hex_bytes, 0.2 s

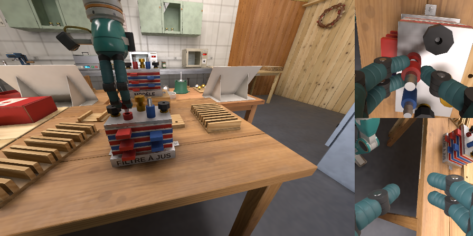R 285 -24 -29, -69 68 25, -28 -57 77, 30, tips 0 -24 145, 12 23 147, -12 23 146. L -125 88 266, 2 100 -4, -24 4 97, 11, tips 0 14 144, 12 -12 145, -12 -15 146. Base. Head 28 27. Camera 257, 0 45 89, 100 0 0

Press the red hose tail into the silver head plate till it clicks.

800800800800800800C328008008008008008008008008007FB80B838800800800FFF800800800800800800800800800800800800800800
